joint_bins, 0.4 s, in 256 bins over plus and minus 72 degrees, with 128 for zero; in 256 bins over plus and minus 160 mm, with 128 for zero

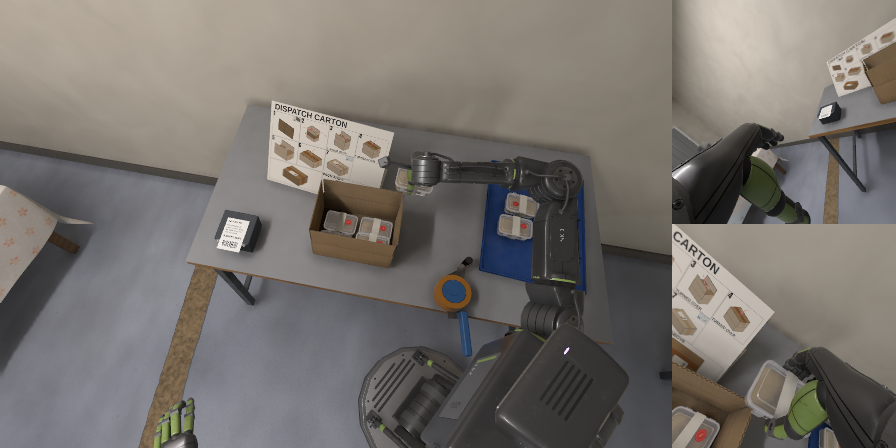R joints 122 53 -116 96 72 -96 101, 520 -379 1062, 0 0 -100, 45 -90 0, 68, tips 14 4 124, 21 87 126, 4 88 125, -12 89 122, -28 84 110. L joints 17 71 22 99 95 -72 -18, 467 443 1122, 37 -18 -91, -83 38 -41, 96, tips 15 13 123, 21 -105 124, 4 -106 125, -13 -107 122, -28 -104 102. Torso joints 399. Base. Camera 292 207 1977, 29 -32 -90, -74 -67 0

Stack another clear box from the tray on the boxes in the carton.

117 94 133 96 135 129 132 141 128 128 128 128 128 128 128 128 128 128 128 128 128 128 128 128 128 129 128 128 128 128 255 128 128 128 128 128 128 128 128 128 128 128 128 128 128 128 129 128 128 128
